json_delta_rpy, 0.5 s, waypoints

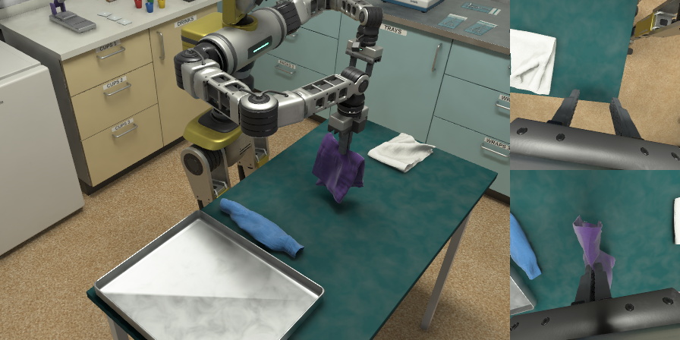R 430 -46 196, 0 0 -100, 18 98 0, 3. L 281 340 203, -1 -10 -99, -98 19 -1, 51. Base. Camera 881 -1111 1003, -45 64 -62, 81 58 1

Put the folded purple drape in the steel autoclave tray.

{"right": {"position": {"x": -66.9, "y": -153.8, "z": 54.5}, "rotation": {"roll": 14.0, "pitch": -2.6, "yaw": 4.6}}, "left": {"position": {"x": -0.1, "y": 0.0, "z": 0.0}}, "base": {"forward": -0.2, "left": 0.0, "turn_left": 0.0}}
